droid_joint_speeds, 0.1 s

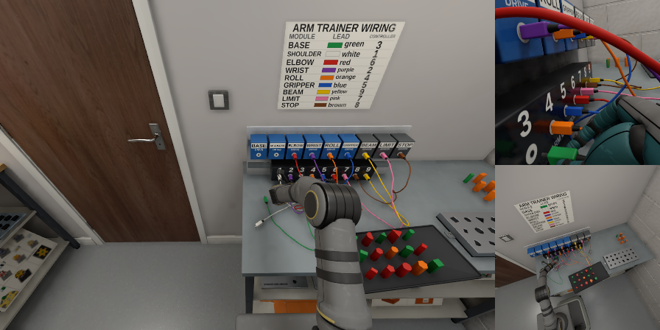R joints 5 48 13 93 72 -59 15, 647 -94 60, 80 -16 -57, -9 -98 16, 3, tips 13 28 104, 14 49 105, 6 37 55. Torso joints 533. Base. Camera 25 158 666, 77 -1 -63, -1 -100 0

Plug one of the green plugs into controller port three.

[-0.02, 0.13, 0.00, -0.23, 0.05, 0.02, -0.12, 1.00, 0.000, 0.000, 0.000, 0.000, 0.000, 0.000, 0.000, 0.000, 0.000, 0.000, 0.000, 0.000, 0.00]
